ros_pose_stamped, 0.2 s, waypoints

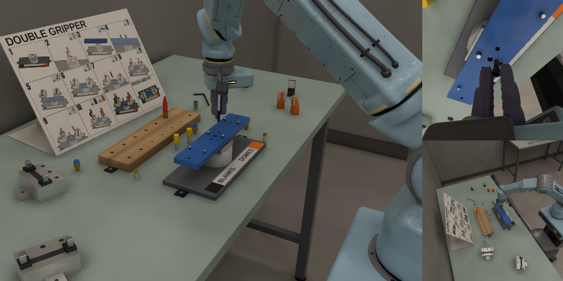R 537 -223 132, 0 0 -100, -71 -70 0, 8. Base. Camera 94 651 549, 41 -79 -45, -88 -47 2
pose: {position: {x: 0.5369, y: -0.2231, z: 0.1316}, orientation: {x: -0.923, y: 0.386, z: -0.001, w: 0.000}}
gripper: {position: 0.0083}
base: {forward: 0.0000, left: 0.0000, turn_left: 0.000}

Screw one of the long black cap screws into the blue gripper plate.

pose: {position: {x: 0.5352, y: -0.2236, z: 0.1144}, orientation: {x: -0.924, y: 0.383, z: -0.001, w: 0.000}}
gripper: {position: 0.0000}
base: {forward: -0.0001, left: 0.0000, turn_left: 0.000}
